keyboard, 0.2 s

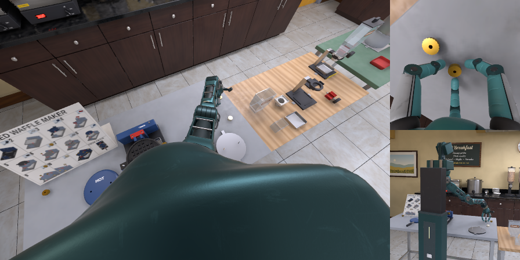R 128 736 571, 0 100 0, -52 0 -85, 46, tips 0 -31 152, 27 16 153, -27 16 153. Base. Camera 756, 0 90 43, 100 0 0

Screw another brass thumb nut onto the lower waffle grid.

> x2 thumb 0 3 0 index -3 -1 0 middle 2 -1 0
